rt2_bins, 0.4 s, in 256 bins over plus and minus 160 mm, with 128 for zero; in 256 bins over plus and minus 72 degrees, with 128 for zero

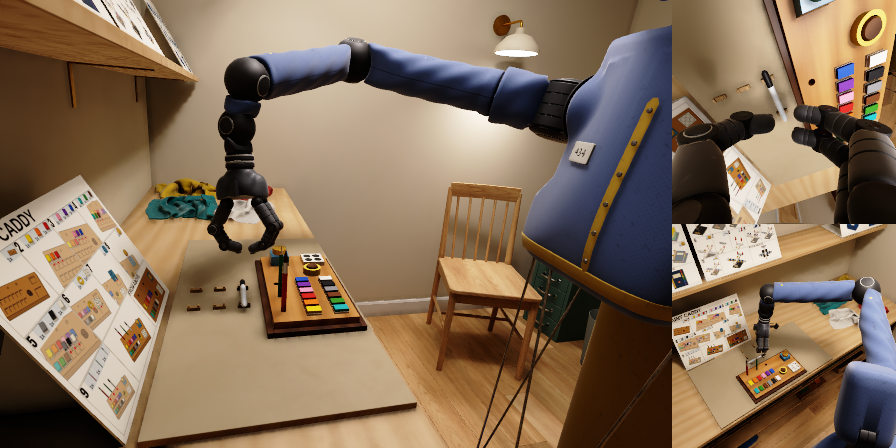R 806 -153 917, -11 20 -97, -95 26 16, 20, tips 0 -22 159, 15 20 160, -15 21 160. Base. Camera 740 646 1237, -15 -94 -30, -99 13 8

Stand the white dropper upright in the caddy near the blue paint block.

0 134 128 91 121 142 165 221 128 128 128 128 128 128 128 128 128 128 128 128
